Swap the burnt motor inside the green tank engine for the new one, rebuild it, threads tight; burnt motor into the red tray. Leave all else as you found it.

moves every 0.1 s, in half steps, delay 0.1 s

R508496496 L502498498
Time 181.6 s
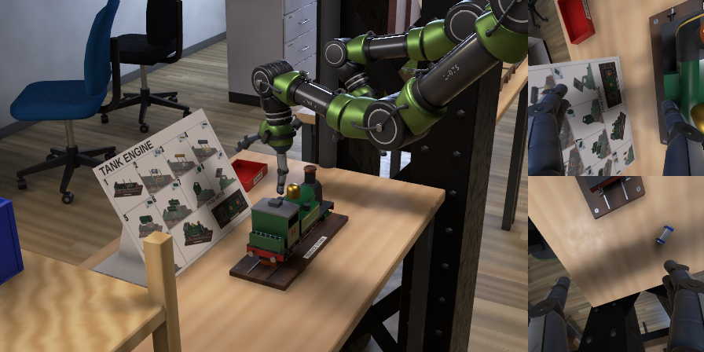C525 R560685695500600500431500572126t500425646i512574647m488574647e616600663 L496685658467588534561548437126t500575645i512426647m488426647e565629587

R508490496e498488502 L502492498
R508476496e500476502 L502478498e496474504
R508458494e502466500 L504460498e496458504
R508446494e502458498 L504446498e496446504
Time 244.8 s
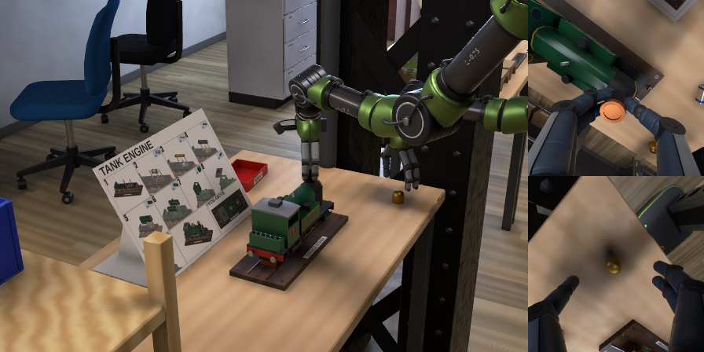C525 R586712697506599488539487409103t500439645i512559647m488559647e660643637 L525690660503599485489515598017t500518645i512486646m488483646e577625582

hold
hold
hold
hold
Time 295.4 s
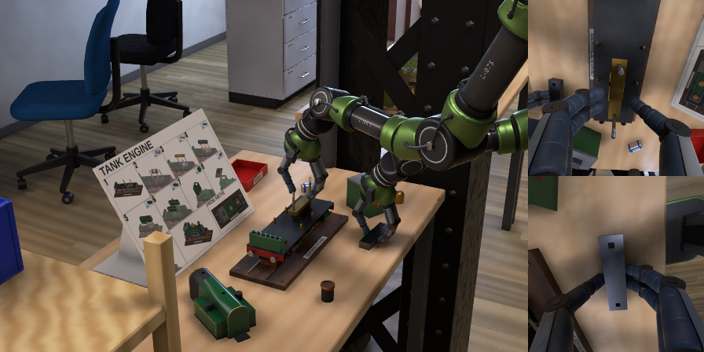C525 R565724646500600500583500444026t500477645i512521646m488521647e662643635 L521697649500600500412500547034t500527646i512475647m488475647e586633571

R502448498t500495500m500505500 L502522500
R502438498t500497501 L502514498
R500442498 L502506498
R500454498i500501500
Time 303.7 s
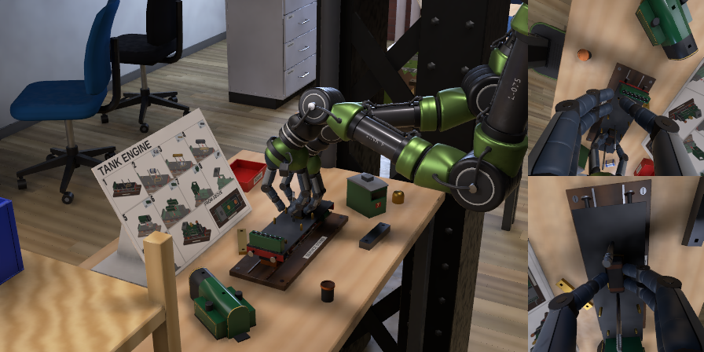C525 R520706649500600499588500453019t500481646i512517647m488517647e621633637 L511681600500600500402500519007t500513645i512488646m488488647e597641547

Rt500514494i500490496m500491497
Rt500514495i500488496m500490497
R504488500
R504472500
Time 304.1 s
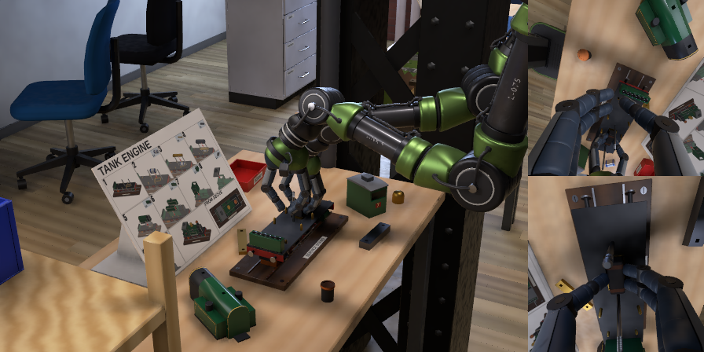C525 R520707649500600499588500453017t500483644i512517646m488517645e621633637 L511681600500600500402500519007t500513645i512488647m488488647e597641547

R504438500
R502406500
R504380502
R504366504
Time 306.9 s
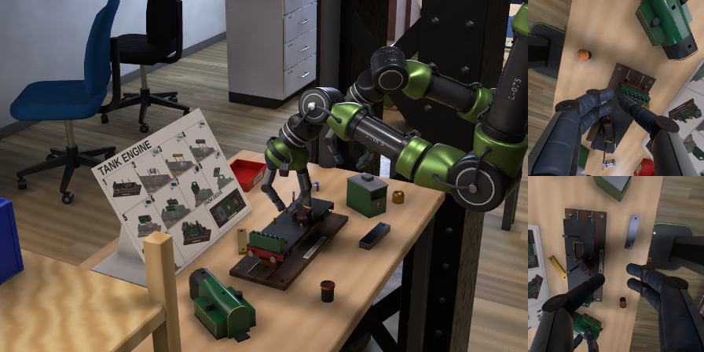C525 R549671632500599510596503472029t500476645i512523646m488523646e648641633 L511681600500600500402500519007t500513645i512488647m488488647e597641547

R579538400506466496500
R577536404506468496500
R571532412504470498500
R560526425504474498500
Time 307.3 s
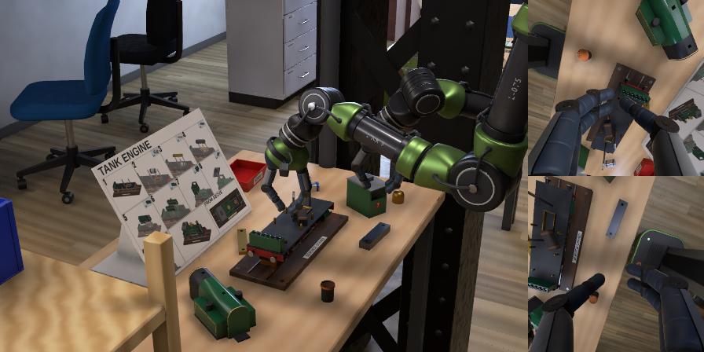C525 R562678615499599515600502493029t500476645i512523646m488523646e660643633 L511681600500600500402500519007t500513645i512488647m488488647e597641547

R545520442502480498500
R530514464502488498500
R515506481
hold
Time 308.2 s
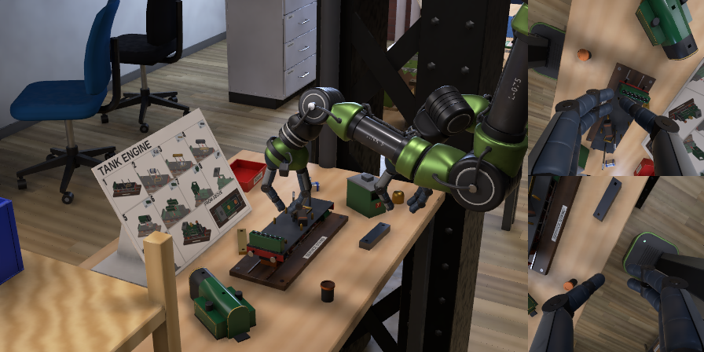C525 R571682603498599517600501507029t500476645i512523646m488523646e664643635 L511681600500600500402500519007t500513645i512488647m488488647e597641547

B519500500
B529499500
B539499500
B546499500
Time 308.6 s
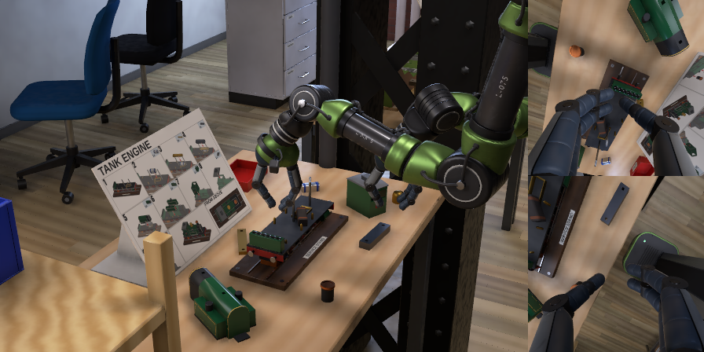C525 R564682607498598517600501507029t500476645i512523646m488523646e658643639 L504680604500600500402500519007t500513645i512488647m488488647e591641551

B552499500
B555499500
B556499500
B553499500
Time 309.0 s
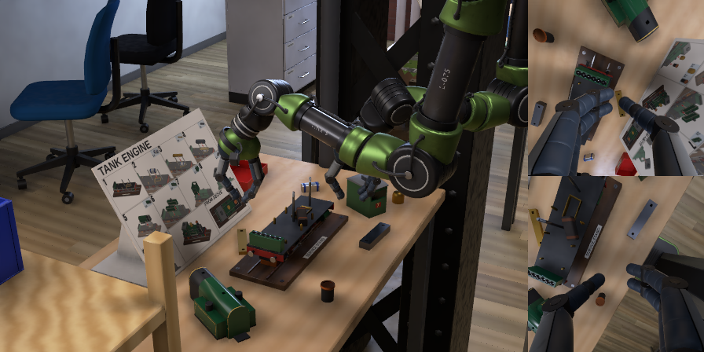C525 R544683618498599517600501507029t500476645i512523646m488523646e640643649 L483681616500600500402500519007t500513645i512488647m488488647e572641561

B550499500
B545499499
B537499499
B528499500
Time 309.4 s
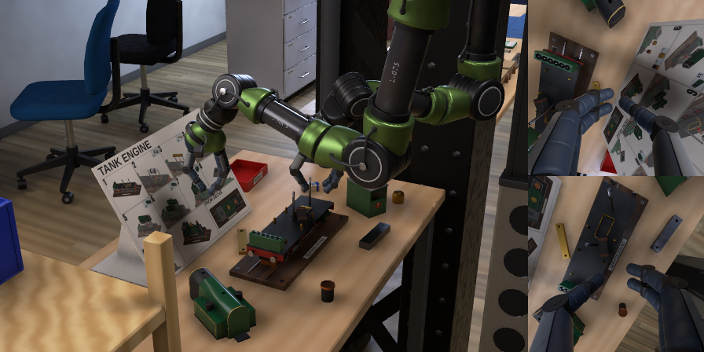C525 R526683629498599517600501506029t500476645i512523646m488523646e621643660 L465681626500600500402500519007t500513645i512488647m488488647e554641572

B518500500
B508500500
hold
hold
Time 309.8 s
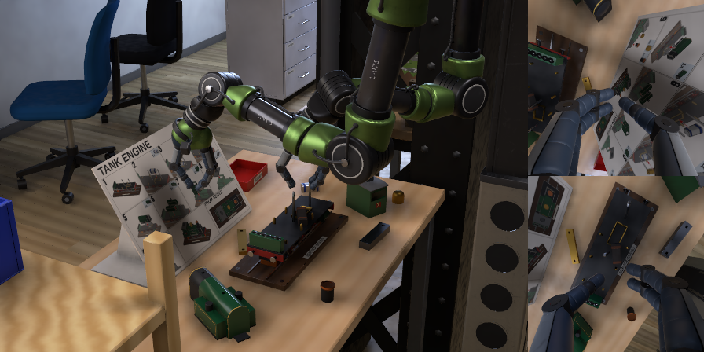C525 R520683632498599517600501506029t500476645i512523646m488523646e614643664 L460681629500600499402500519007t500513645i512488646m488488647e546641576

hold
hold
hold
hold
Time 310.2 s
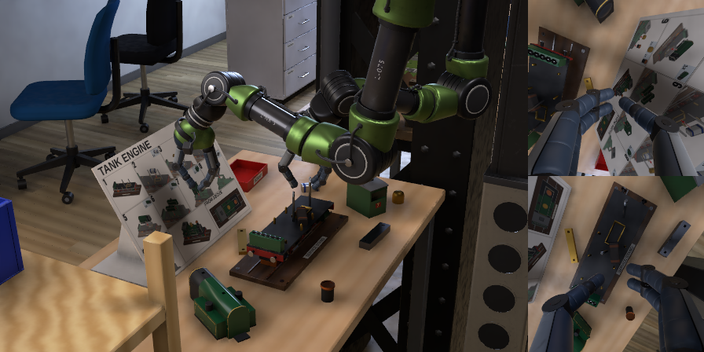C525 R521682631498599517600501507029t500476645i512523646m488523646e614643664 L460681629500600500402500519007t500513645i512488646m488488647e546641576

hold
hold
hold
hold
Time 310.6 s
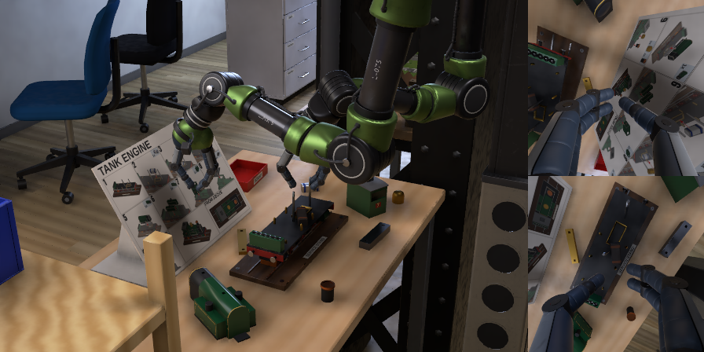C525 R520682632498599517600501506029t500476645i512523646m488523646e614643664 L460681629500600500402500519007t500513645i512488646m488488647e546641576

hold
hold
R502512502500498500500
R502526502500494498500
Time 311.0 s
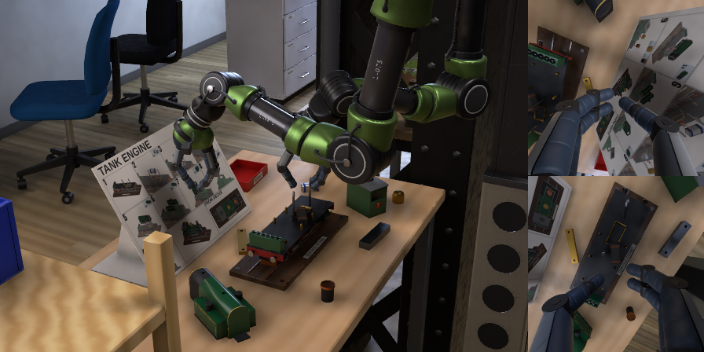C525 R521683632498599517600501507029t500476645i512523646m488523646e614643664 L460681629500600500402500519007t500513645i512488646m488488647e546641576

R504546506500494498500
R503562510500494498500
R503572512
R501572512
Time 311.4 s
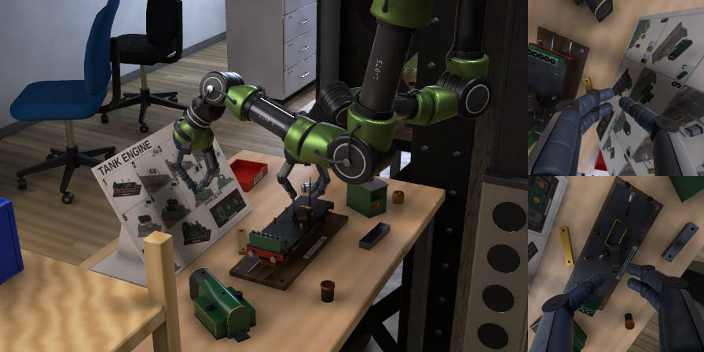C525 R521691633499598517599499510029t500476645i512523646m488523646e615643664 L460681629500600500402500519007t500513645i512488646m488488647e546641576

R501562510
R502550508
R502538506
R502526504
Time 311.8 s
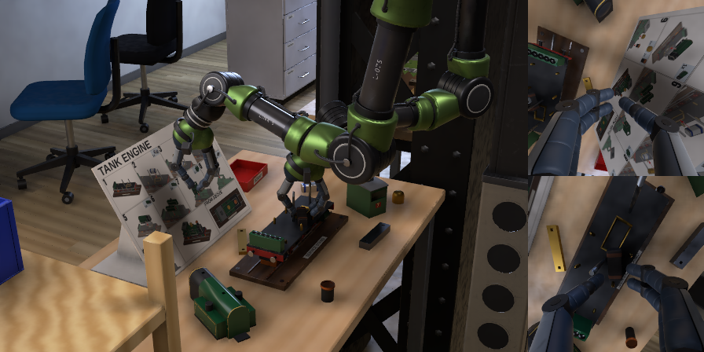C525 R521702635499599517599499510029t500476645i512523646m488523646e616643665 L460681629500600500402500519007t500513645i512488646m488488647e546641576

R502518502
R502512502
hold
hold
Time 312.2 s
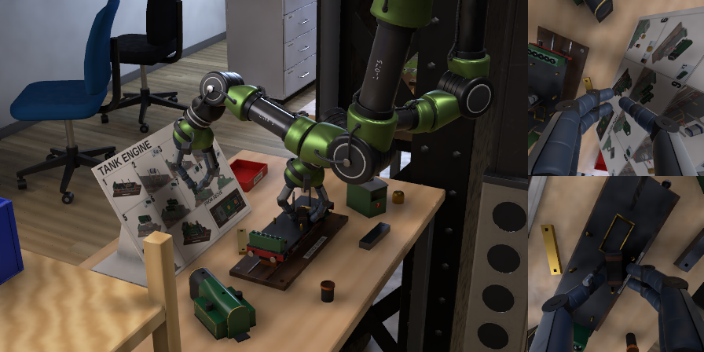C525 R521705635499599517599499510029t500476645i512523646m488523646e616642665 L460681629500600500402500519007t500513645i512488646m488488647e546641576

hold
R502500500t500504500i500496500m500496500
Rt500511500i500490500m500490500
R502502500t500504499i500497499m500497499
R502502500t500502500i500498500m500498500
R502502500t500504499i500496499m500497499
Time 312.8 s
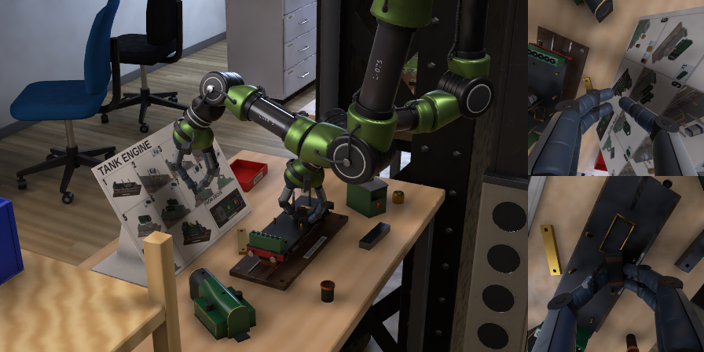C525 R520706635499599517599499510019t500481646i512518647m488518647e616642665 L460681629500600500402500519007t500513645i512488646m488488647e546641576

R502502500t500511497i500491498m500492498
R502502500t500516494i500487496m500487496
hold
R502496498t500515494
R502486498i500487496m500488496
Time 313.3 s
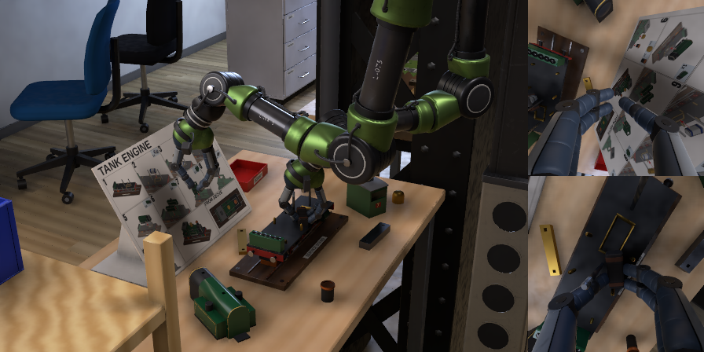C525 R520706635499599517599499510016t500483645i512517646m488517646e616642665 L460681629500600500402500519007t500513645i512488646m488488647e546641576

R502468494
R502452492i500487495
R503436488
R503426486
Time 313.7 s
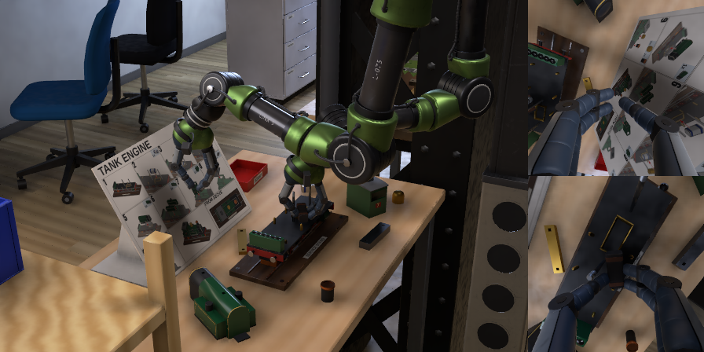C525 R521702635499599517599499510016t500483645i512517647m488517646e616643665 L460681629500600500402500519007t500513645i512488647m488488647e546641576

R503424486
R503430488
R503446490
R502462494
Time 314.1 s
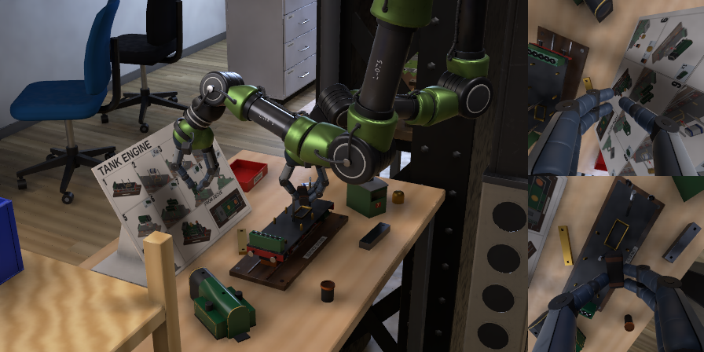C525 R521689632499599517599500510016t500483645i512517647m488517646e615643665 L460681629500600500402500519007t500513645i512488646m488488647e546641576

R502480496
hold
hold
hold
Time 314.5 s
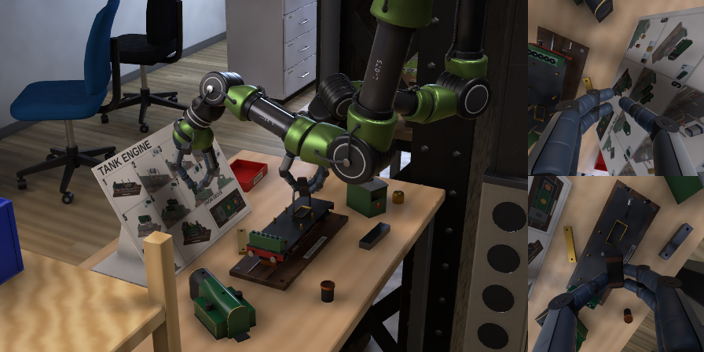C525 R521685632499599517599499510016t500483645i512517647m488517646e614643664 L460681629500600500402500519007t500513645i512488646m488488647e546641576

R500490506500502500500
R495480518498506500500
R483478547498518502500
R472486579496528504500
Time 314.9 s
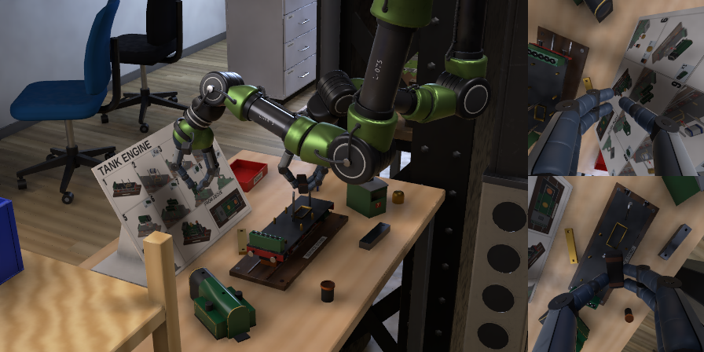C525 R520683633499599516600499508016t500483645i512517647m488517646e614643664 L460681629500600500402500519007t500513645i512488646m488488647e546641576

R460498606496536506500
R456508620496542506500
R453518626496544506500
R453524628496544506500
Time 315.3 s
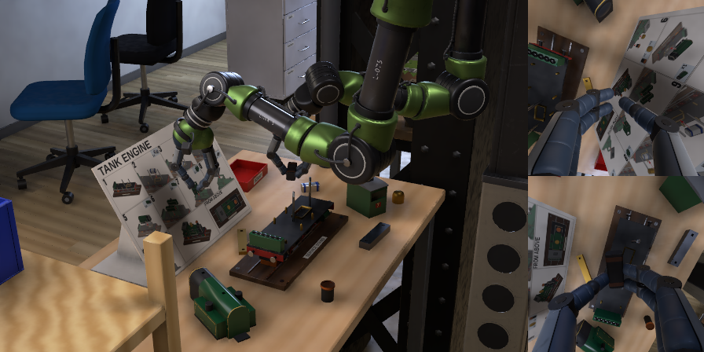C525 R513683651500599513599502486016t500483645i512517647m488517646e613643663 L460681629500600500402500519007t500513645i512488646m488488647e546641576

R453528626498544508500
R453530626498544508500
R453530626500544508500
R453530626500544508500
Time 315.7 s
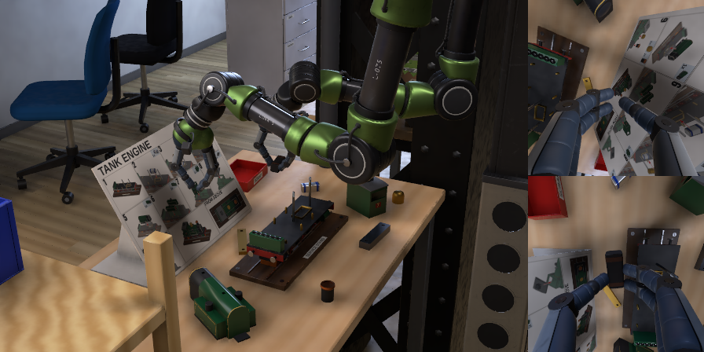C525 R504688674500599510592504460016t500483645i512517647m488517646e608642663 L460681629500600500402500519007t500513645i512488646m488488647e546641576

R453530626500544508500
R453530626499544510500
R453530626501544510500
R453532626501544510500
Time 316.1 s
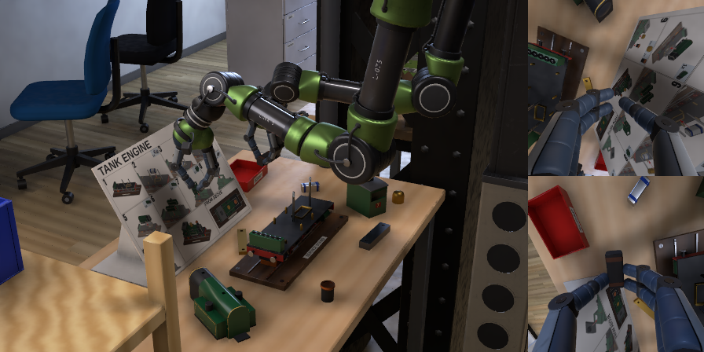C525 R496694696498600509578508438016t500483645i512517647m488517646e598641665 L460681629500600500402500519007t500513645i512488647m488488647e546641576

R453532624502542508500
R453534624502542508500
R454536618502540508500
R458538608504538508500
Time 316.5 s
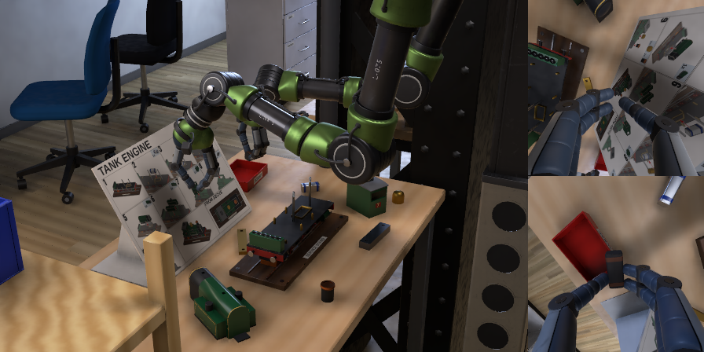C525 R488700718496599510559511420016t500483645i512517647m488517646e585638671 L460681629500600500402500519007t500513645i512488646m488488647e546641576

R467534584504530506500
R479530559504522504500
R488524529
R497518512
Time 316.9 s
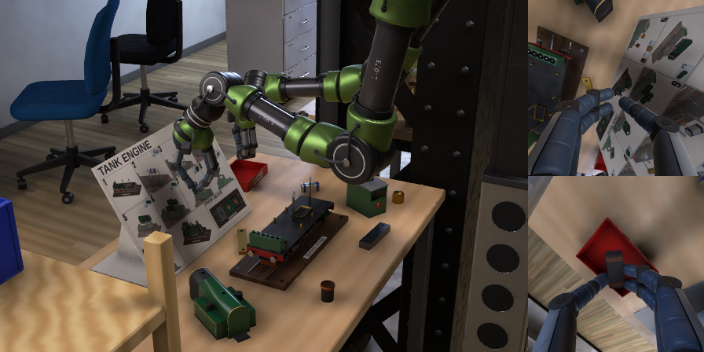C525 R482706732495599512543513411016t500483645i512517647m488517646e572632679 L460681629500600499402500519007t500513645i512488646m488488647e546641576

hold
R502504498
hold
hold
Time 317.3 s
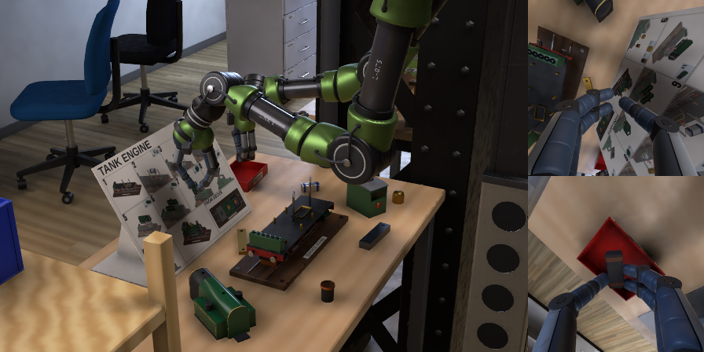C525 R482708733495599513543514411016t500483645i512517647m488517646e570631680 L460681629500600500402500519007t500513645i512488646m488488647e546641576

hold
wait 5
R496504498500500502500
R492514498
R490530497m500487495
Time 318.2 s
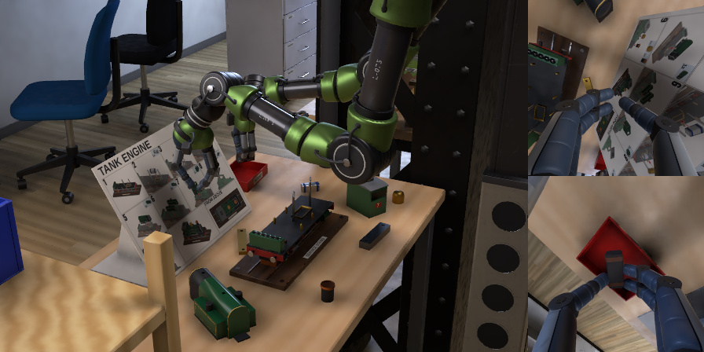C525 R481709733494599513543514411016t500483645i512517647m488517646e569631680 L460681629500600500402500519007t500513645i512488646m488488647e546641576

R494542498
R498544498
R500540498
R502528498
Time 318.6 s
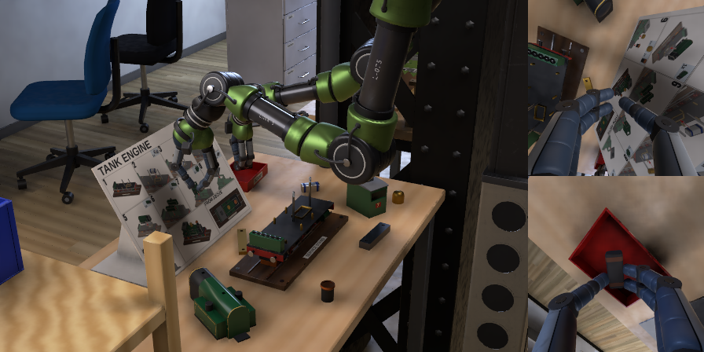C525 R480715733494599513543514411016t500483645i512517647m488516646e565628681 L460681629500600500402500519007t500513645i512488646m488488647e546641576

R502520498
R504514500
R502510500
hold
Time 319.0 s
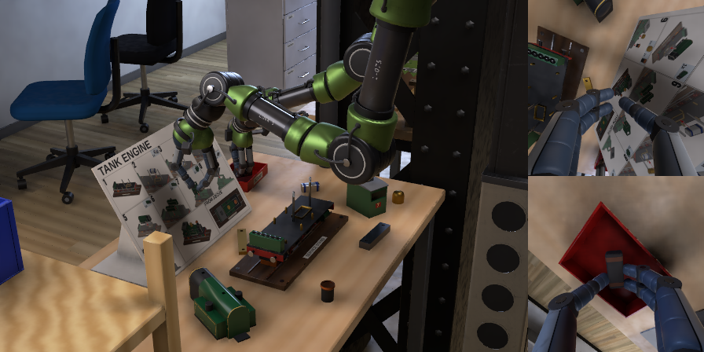C525 R480720733494599513543514411016t500483645i512517647m488516646e561625683 L460681629500600500402500519007t500513645i512488646m488488647e546641576

hold
hold
Rt500511496i500490496m500490496 L516516507500496500500t500505500i500495500m500495500
R504496498t500504499i500497499m500497499 L531534516500492500500t500513500i500487500m500487500
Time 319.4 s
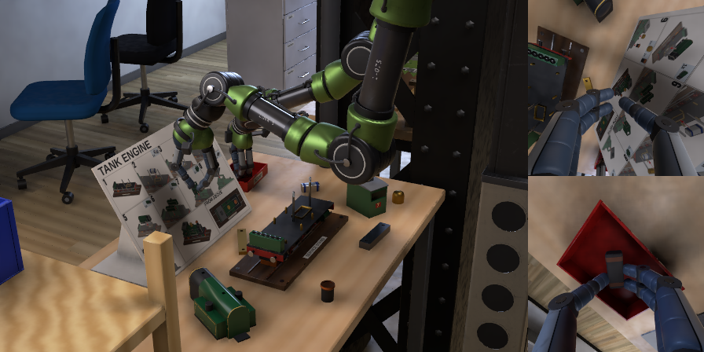C525 R479721733494599513542514411016t500483645i512517647m488516646e560624683 L460681629500600500402500519007t500513645i512488646m488488647e546641576

R504494498t500499500i500501500m500501500 L553560527500486500500i500487500m500487500
R504490498t500498500i500502500m500502500 L564576535500482500500t500509500
R502474500t500497500i500503500m500503500 L574588540500478500500
R504454498t500496500i500504500m500504500 L576592542502478500500
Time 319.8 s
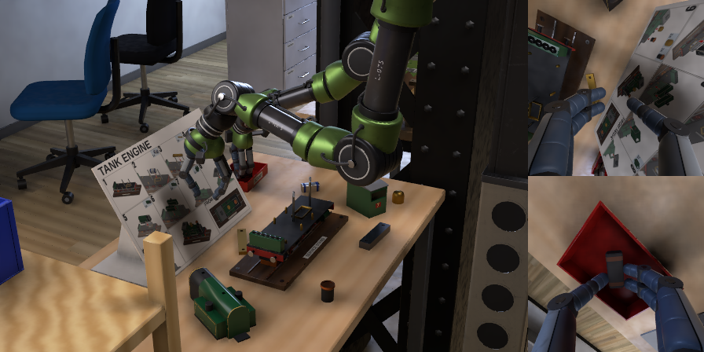C525 R480721733494599513543514411020t500481645i512519647m488518646e561625683 L467690633500600499401500512031t500525645i512476647m488476647e550642575

R516428495498502500500t500495500i500505500m500505500 L574588540502478500500
R537416486496504500500 L566580536502480502500
R570432474494510498500 L555564529500484502500
R600464463492514496500t500499500 L541548520500488500500
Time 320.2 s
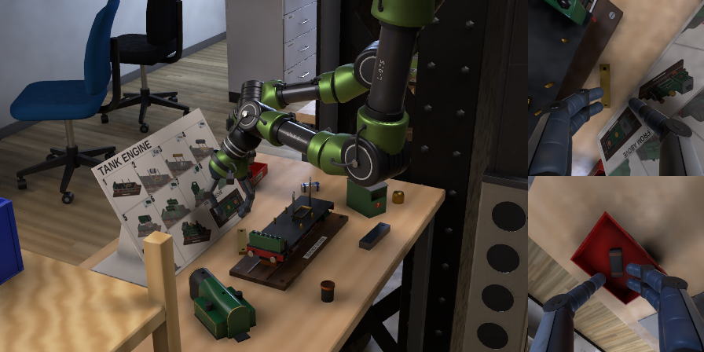C525 R482710732494599512542513410029t500476645i512523647m488523646e570631680 L479705640500600500400500498034t500526645i512475647m488475647e553642574

R620494456492518496500 L523530511
R625508455490518495500 L510518505
R627516453490518495500 L504510500
R625518453490518495500 L500506500
